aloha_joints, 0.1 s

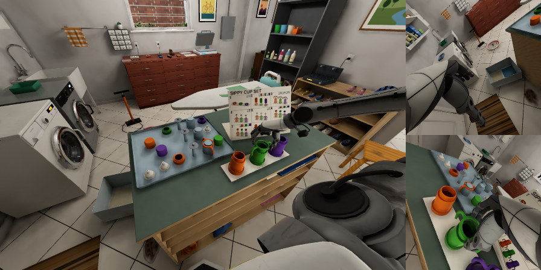R joints 47 122 -73 131 116 -20 -25, 414 -505 128, 2 -1 -100, 85 52 1, 59, tips 12 12 134, 26 87 135, 7 87 135, -11 46 60. L joints -14 72 42 134 77 -90 28, 424 524 251, 0 0 -100, -100 0 0, 104, tips 9 10 133, 25 -112 135, 6 -113 135, -11 -113 131. Torso joints 729. Base. Head -27 40. Camera 128 -38 577, 68 -35 -64, -45 -89 0
[-0.237, 1.261, 0.725, 2.337, 1.351, -1.563, 0.490, 1.00, 0.009, 0.010, 0.133, 0.025, -0.112, 0.135, 0.006, -0.113, 0.135, -0.011, -0.113, 0.131, 0.813, 2.128, -1.282, 2.283, 2.016, -0.348, -0.436, 0.57, 0.012, 0.012, 0.134, 0.026, 0.087, 0.135, 0.007, 0.087, 0.135, -0.011, 0.046, 0.060, 0.729, 0.000, 0.000, 0.000, -0.472, 0.699]

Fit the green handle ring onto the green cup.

[-0.237, 1.261, 0.725, 2.337, 1.351, -1.563, 0.490, 1.00, 0.009, 0.010, 0.133, 0.025, -0.112, 0.135, 0.006, -0.113, 0.135, -0.011, -0.113, 0.131, 0.803, 2.119, -1.287, 2.280, 2.004, -0.334, -0.434, 0.43, 0.012, 0.030, 0.132, 0.025, 0.077, 0.134, 0.007, 0.078, 0.134, -0.011, 0.045, 0.061, 0.729, 0.000, 0.000, 0.000, -0.471, 0.699]
